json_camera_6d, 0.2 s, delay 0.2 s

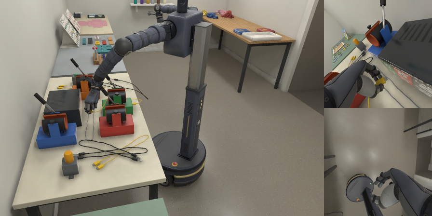R -26 -671 2214, -14 97 -18, 49 23 84, 28, tips 15 25 124, 24 68 125, 6 68 126, -10 40 66, -21 39 60. L -452 16 1527, -14 83 54, 19 -51 84, 12, tips 16 -34 124, 23 -62 125, 6 -61 125, -10 -43 56, -22 -42 51. Base. Camera 1711, 4 -85 -52
{"right": {"position": [-0.026, -0.671, 2.214], "rotation": [-0.858, -0.030, 0.513, 0.494, 0.230, 0.839], "gripper": 0.028, "thumb": [0.015, 0.025, 0.124], "index": [0.024, 0.068, 0.125], "middle": [0.006, 0.068, 0.126], "ring": [-0.010, 0.040, 0.066], "little": [-0.021, 0.039, 0.060]}, "left": {"position": [-0.452, 0.016, 1.527], "rotation": [-0.972, -0.219, 0.086, 0.189, -0.508, 0.840], "gripper": 0.012, "thumb": [0.016, -0.034, 0.124], "index": [0.023, -0.062, 0.125], "middle": [0.006, -0.061, 0.125], "ring": [-0.010, -0.043, 0.056], "little": [-0.022, -0.042, 0.051]}, "base": [0.000, 0.000, 0.000]}

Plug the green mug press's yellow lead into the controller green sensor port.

{"right": {"position": [-0.026, -0.671, 2.214], "rotation": [-0.858, -0.032, 0.513, 0.493, 0.231, 0.839], "gripper": 0.028, "thumb": [0.014, 0.025, 0.125], "index": [0.024, 0.068, 0.125], "middle": [0.006, 0.068, 0.125], "ring": [-0.010, 0.040, 0.066], "little": [-0.021, 0.039, 0.060]}, "left": {"position": [-0.445, 0.039, 1.535], "rotation": [-0.963, -0.241, 0.123, 0.232, -0.502, 0.833], "gripper": 0.000, "thumb": [0.017, -0.055, 0.116], "index": [0.022, -0.051, 0.121], "middle": [0.005, -0.049, 0.120], "ring": [-0.011, -0.042, 0.056], "little": [-0.021, -0.041, 0.051]}, "base": [0.000, 0.000, 0.000]}
